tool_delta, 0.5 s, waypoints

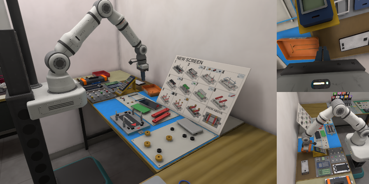R 25 408 1308, 6 100 3, -41 -1 91, 3. Base. Camera 1305, -1 37 93, 100 3 0

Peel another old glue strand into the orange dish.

R508451513501500505497 B500500500
